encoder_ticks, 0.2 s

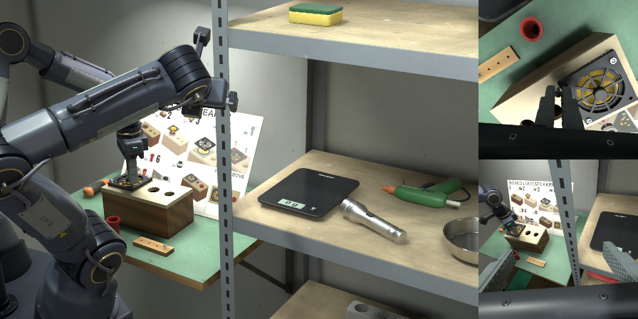R joints 5 -37 -10 105 23 70 128, 298 -283 480, 72 48 -50, 51 -86 -9, 110. L joints -13 34 1 94 -23 59 -4, 486 139 142, 0 0 -100, 51 86 0, 8. Torso joints 479. Base. Camera -610 -1095 876, 72 57 -39, 62 -79 -2
2106,1627,1932,3240,2313,2846,3503,110,1904,2438,2055,3114,1782,2719,1997,8,479,0,0,2048

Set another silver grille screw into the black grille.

2106,1627,1932,3240,2313,2846,3503,110,1910,2435,2044,3111,1789,2713,2022,0,479,0,0,2048
